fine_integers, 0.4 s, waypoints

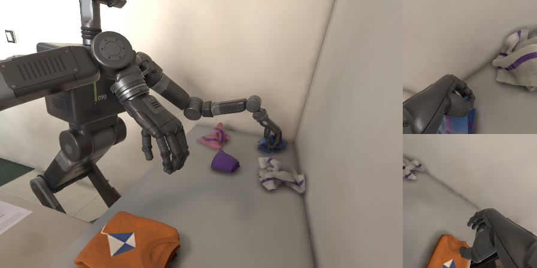R 478 -229 1063, -1 0 -100, 100 8 -1, 50, tips 15 14 124, 21 79 125, 4 79 125, -12 79 122, -28 81 110. L 622 459 860, 6 1 -100, -98 -20 -6, 0, tips 15 -48 121, 21 -55 124, 4 -59 125, -13 -53 122, -28 -56 109. Base. Camera 715 -563 1304, -38 83 -40, 89 45 9
47792,-22946,106312,-21266,-23063,50,4970,1531,1443,12444,2107,7912,12521,382,7913,12515,-1247,7929,12184,-2788,8147,10958,62162,45850,85997,-23991,19521,-563,0,1495,-4785,12090,2059,-5523,12448,390,-5894,12477,-1272,-5325,12162,-2782,-5588,10895,0,0,0

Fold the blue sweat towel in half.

47784,-22940,106315,-21268,-23077,7,4892,1498,1381,12462,2103,7913,12523,386,7872,12513,-1241,7875,12189,-2781,8165,10955,61655,46208,88235,-24119,19603,-434,0,1738,-5877,11539,2025,-4631,12125,386,-5336,12254,-1270,-5302,12155,-2778,-5638,10893,-64,0,0
